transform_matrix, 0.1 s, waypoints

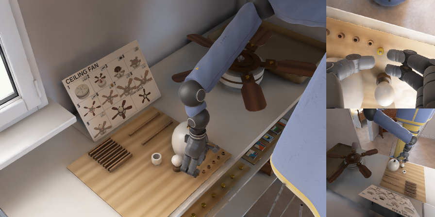R 490 152 848, 0 0 -100, -41 91 0, 18, tips 0 -21 158, 15 20 160, -15 19 160. Base. Camera -250 747 1996, 64 -39 -66, -55 -84 -3
matrix: -0.911 -0.412 -0.002 0.490 -0.412 0.911 0.001 0.152 0.001 0.002 -1.000 0.848; gripper: 0.018; thumb: 0.000 -0.021 0.158; index: 0.015 0.020 0.160; middle: -0.015 0.019 0.160
base: 0.000 0.000 0.000

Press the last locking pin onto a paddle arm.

matrix: -0.911 -0.413 0.001 0.490 -0.413 0.911 0.005 0.152 -0.003 0.004 -1.000 0.847; gripper: 0.019; index: 0.015 0.019 0.161; middle: -0.015 0.020 0.160
base: 0.000 0.000 -0.001
